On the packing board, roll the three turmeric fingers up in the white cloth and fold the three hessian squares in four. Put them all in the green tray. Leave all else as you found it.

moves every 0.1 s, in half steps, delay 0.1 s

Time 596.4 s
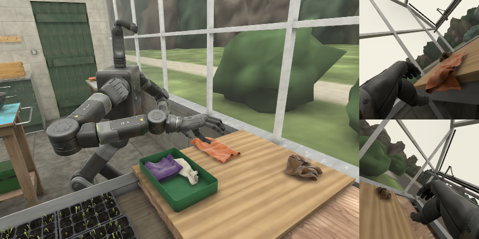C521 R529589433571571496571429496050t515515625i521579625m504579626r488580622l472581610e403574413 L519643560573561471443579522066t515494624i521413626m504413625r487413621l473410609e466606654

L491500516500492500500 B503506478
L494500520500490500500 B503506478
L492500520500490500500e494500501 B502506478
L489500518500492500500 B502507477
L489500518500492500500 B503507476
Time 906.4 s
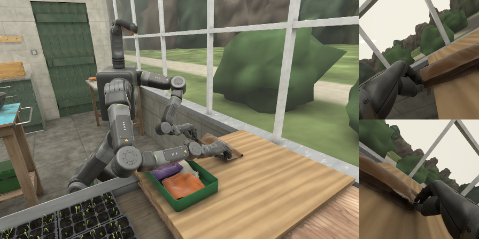C521 R553645490553580528571440538009t515535625i521560626m504558625r487559622l472561610e448607422 L520645544552583520433554449007t515465624i521445626m504440625r487441622l472439610e498571579

R502494502500498498500t500497500i500502500r500504500 Lt500503500i500494500l500497499
L500498502e499504506
Ll500498500
R498498502
hold
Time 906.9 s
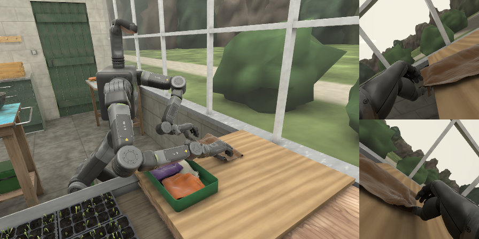C521 R554644490553580529570440538019t515530624i521564626m504563625r488564622l472566610e449606422 L520644545552583520433554449018t515470624i521437625m504437626r487436621l472434609e498572580

hold
R496498501 L496498501498502502500
R493498497498500502500 L492498500
R489498494 L487500496496500503500
R486496492499500504500 L482500493495500505500
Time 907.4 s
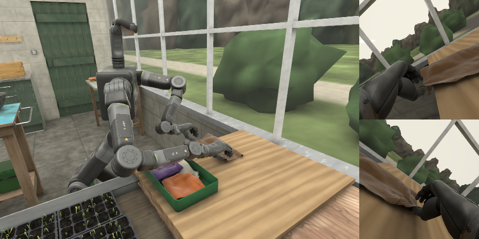C521 R552644489552581528571441539019t515530624i521564626m504563625r488564622l472566610e448605421 L519645544551584519432553449018t515470624i521437625m504437626r487436621l473434609e498572580

R484498493499500504500 L482500493495502505500
R482498493497500505500 L483500495495502505500
R482498493 L483500495495502507500e501506506
R484498493498502502500 L483500495495502507500e500510508
R486498492499502504500 L483500495495500505500
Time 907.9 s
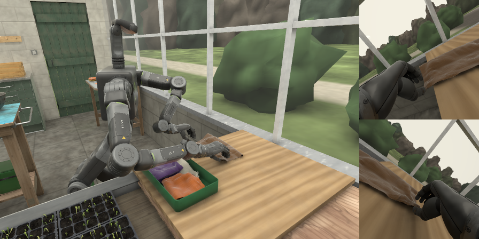C521 R548645486550583526573444539019t515530624i521564626m504563625r488564622l472566610e445602418 L514645541546588514428546447018t515470624i521437625m504437626r487436621l473434609e498573581

R486498492497500505500 L483498495495500505500
R485496495 L483498495495502505500
R487492494497500505500 L485494497495502505500
R489488494 L486490501495502505500
R493482495499500504500 L489486504494502503500
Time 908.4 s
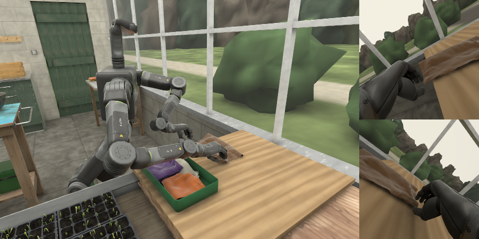C521 R544643484546585524575448540019t515530624i521564626m504563625r488564622l472566610e444597415 L509644540542590509426540446018t515470624i521437625m504437626r487436621l473434609e498573583

R495480497499500504500 L491484506496504501500
R498478498497500505500 L493482507496504501500
R496480499 L493482507
R498480498498500502500 L493484507498502502500
R498480498499500504500 L493484507496502503500
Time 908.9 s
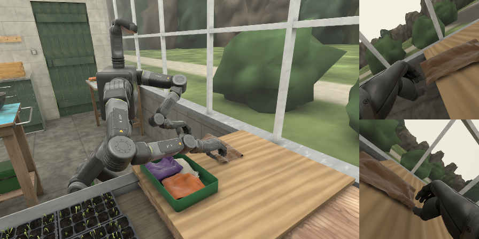C521 R543639483543587523577451541019t515530624i521564626m504563625r488564622l472566610e446591412 L507640541541591505424537447018t515470624i521437625m504437626r487436621l473434609e499570586

R498478498497500505500 L493484505496502501500
R498482500 L495486505498502500500
R498488500 L497490505498502500500
hold
hold
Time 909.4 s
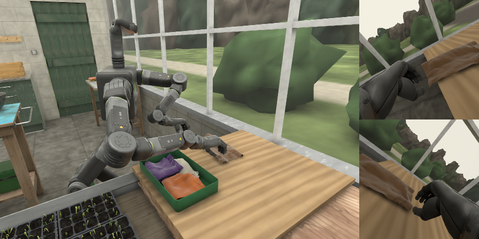C521 R543635482542588522578453542019t515530624i521564626m504563625r488564622l472566610e447587411 L506638542541591502423535448018t515470624i521437625m504437626r487436621l473434609e500568588

hold
R499484496500502500500 L501488506500502500500t500505500i500494500m500495500r500495500l500495500
R498466488500504500500e497466486 L505474513498506500500t500511500i500489500m500489500r500490500l500489500e505486526
R496446478502506498500 L506460521494508501500t500515500i500485500m500487500r500486500l500487500e506484550
R493432473502508498500 L509450527494510501500t500516500i500484500m500485500r500485500l500484500e503476558
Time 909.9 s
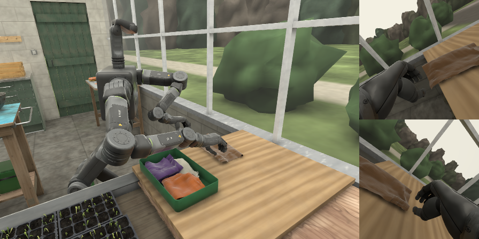C521 R543629479543588521579452539019t515530624i521564626m504563625r488564622l472566610e447581408 L507633544540592499421534450038t515480624i521426626m504427626r487426621l473424609e501565594

R492428469502510498500 L512444528494510501500m500489500r500489500
R493430465501510496500 L512444528492510502500
R491442465499512496500e493404485 L511452526494512501500
R490452467499512496500e505380493 L511460526496512499500
R490456469501512496500e504380501 L511462526496510499500
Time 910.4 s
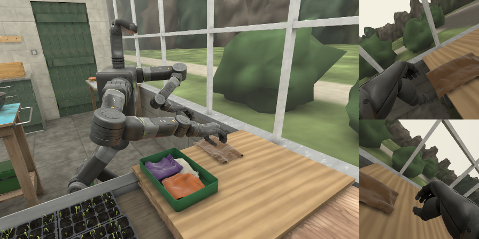C521 R541612470548586517581449531019t515530624i521564626m504563625r488564622l472566610e444556404 L510619551539592490415531457060t515490624i521415626m504416626r487415621l472413609e500553609

R486454460502516498500e491388508 L516456531494512499500
R484450448503520495500e476402511 L519452537493514497500
R481448443503522493500e466418513 L518450541493516497500
R478448441501522496500e458432514 L518450541493516497500
R481448443501522496500e456440517 L518450539491514498500
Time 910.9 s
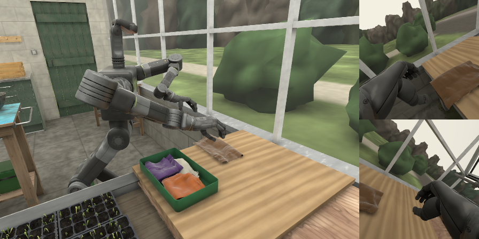C521 R536599455554584510582445516019t515530624i521564626m504563625r488564622l472566610e437531407 L515607560539590480411531467060t515490624i521415626m504416626r487415621l472413609e491539631

R482452449501520496500 L517452537493514497500
R486464462501516496500 L516464529495512497500
R493478475500510498500 L510478520496508499500
R497490486 L506488509
hold
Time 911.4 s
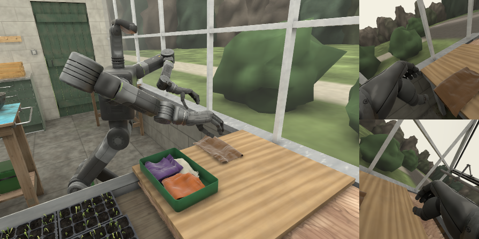C521 R533591445557582504582443505019t515530624i521564626m504563625r488564622l472566610e429523410 L518598566538588472409531474060t515490624i521415626m504416626r487415621l472413609e480534645

hold
hold
hold
hold
R501498504 L501500504
R501498506 L501502504
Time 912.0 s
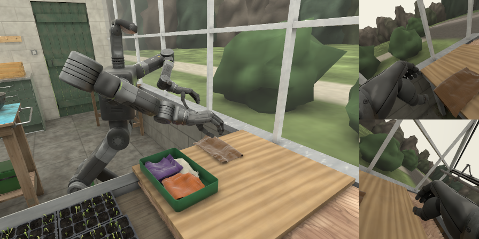C521 R534591445557582504582443505019t515530624i521564626m504563625r488564622l472566610e430522410 L518598566538588472409531473060t515490624i521415626m504416626r487415621l472413609e480534645

hold
hold
R500498502
B500501496
B502504486
B504509472
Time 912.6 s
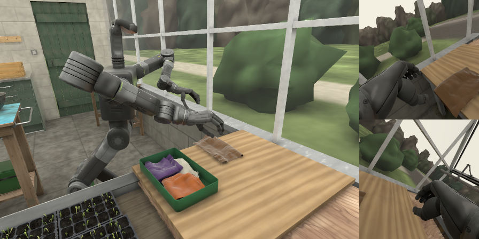C521 R533591445557582503582443504019t515530624i521564626m504563625r488564622l472566610e428523410 L519599565537588472408531474060t515490624i521415626m504416626r487415621l472413609e482534645

B506513458
B507516446
B508519437
B509520432
B510521429
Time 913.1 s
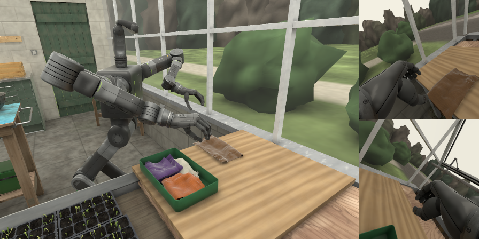C521 R516591434556582492581443489019t515530624i521564626m504563625r488564622l472566610e404522420 L525599555531588465405531492060t515490624i521415626m504416626r487415621l472413609e506534639

B510522427
B510521430
B509519435
B507517444
B506514454
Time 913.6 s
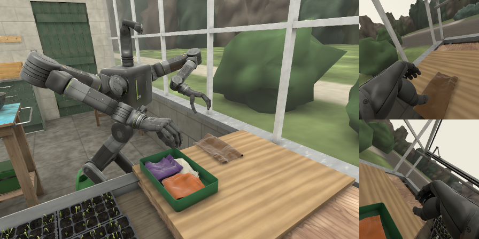C521 R490591423552582478576443468019t515530624i521564626m504563625r488564622l472566610e379523439 L530599538521588458406531517060t515490624i521415626m504416626r487415621l472413609e533534624

B505510466
L500498500 B503505480
hold
hold
hold
